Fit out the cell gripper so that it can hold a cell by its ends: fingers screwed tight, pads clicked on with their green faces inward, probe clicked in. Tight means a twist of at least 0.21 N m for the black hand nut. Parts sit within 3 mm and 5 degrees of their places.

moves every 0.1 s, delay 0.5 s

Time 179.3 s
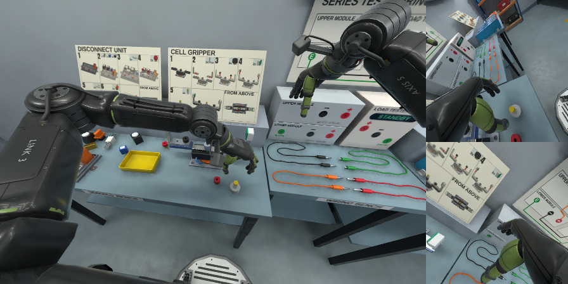C544 R570554352500600500516500599096t515488623i521606624m504606625r487607622l472604602e612541278 L522596318500600500401500490061t515492625i523413626m506419624r490460566l478461560e422537316

Lm500500495
Lm500500496
hold
hold
L499505499t500485502i500509501
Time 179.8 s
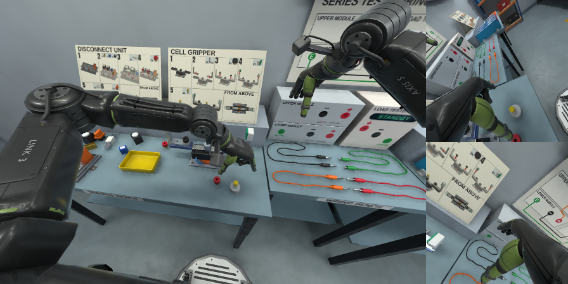C544 R570554352500600500516500599096t515488623i521606624m504606625r487607622l472604602e612541278 L522596318500600500401500490070t515511623i516397625m506456579r490460566l478461560e422537316

L499512499t500482502i500512501
L499518498t500484501i500510500
L499521499t500489500i500505499
L499519499t500488500i500508499
L499515499t500487500i500511500
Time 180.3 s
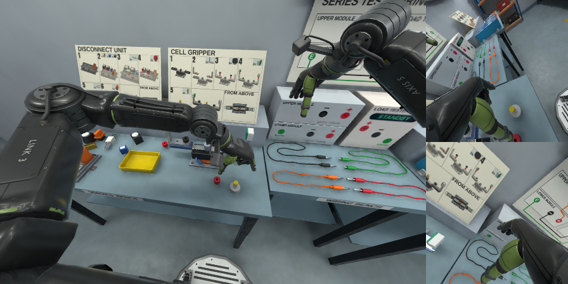C544 R571554352500600500516500599096t515488623i521606624m504606625r487607622l472604602e612541278 L522597318500600500401500490066t515509623i515399625m506456574r490460566l478461560e423538316

L499508498t500489500i500510500
Lt500493500i500512500
Lt500499500i500505500
Lt500498500i500506500
Lt501497499i501505499
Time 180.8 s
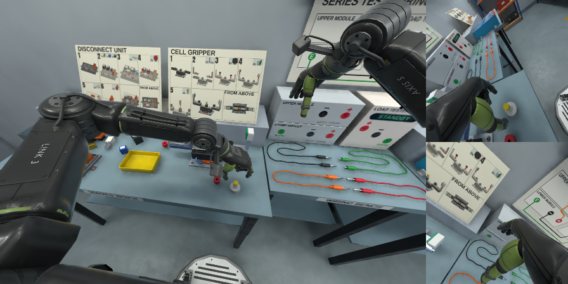C544 R570554352500600499516500599096t515488623i521606624m504606625r487607622l472604602e612541278 L522607318500600500401500490031t515483625i515418626m506456574r490460566l478461560e423543317

L500499500t500496500i500506500
L500503500t500497499i500504499
L501508499t500493499i500507499m500500498r500499498l501499498e504501501
L501514499t500499500i500502500m500499500r500499500l501500500e506505502
L501517500t501495499i501506499m500500499r500500499l500500499
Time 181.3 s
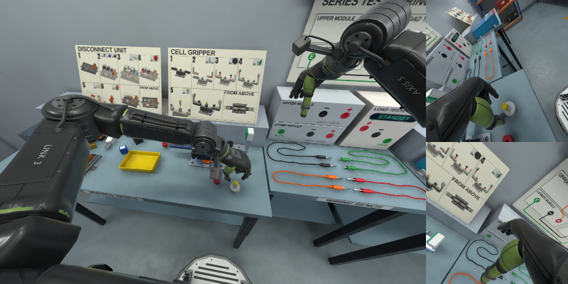C544 R570554352500600500516500599096t515488623i521606624m504606625r487607622l472604602e612541278 L522607318500600500401500490021t515478624i515428625m506457574r490460566l478461560e423544317

L500514500501500500500t500502501i499498501m500500501r500500501l500500501
L499509499m500500501
L499502499r500500501
Li500499500
hold
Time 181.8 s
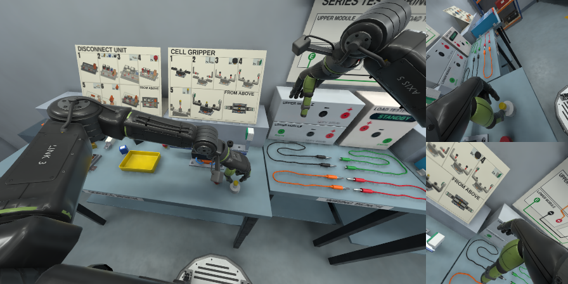C544 R570555352500600500516500599096t515488623i521606624m504606625r487607622l472604602e612542278 L522615319500600500401500490011t515472623i516436625m506456573r490460565l479461559e425547318

L499499499t500494500i500506500
hold
Lt500494500i500506500
Lt500495500i501507500
Lt500495500i501507500
Lt500496498i501505498
